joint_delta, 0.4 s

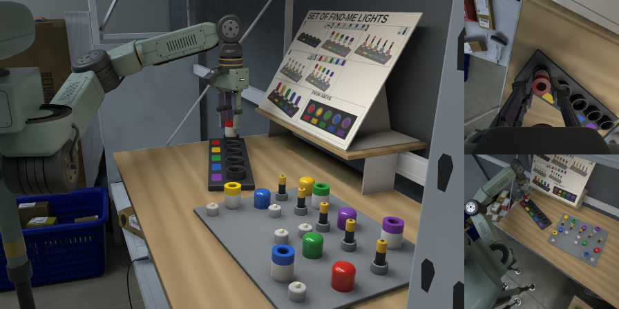R joints -81 109 74 89 71 105 138, 653 286 74, 0 0 -100, 50 -87 0, 30. Torso joints 569. Base. Camera 426 -828 376, 19 92 -33, 98 -20 -1

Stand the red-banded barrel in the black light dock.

R496487509517510487495492
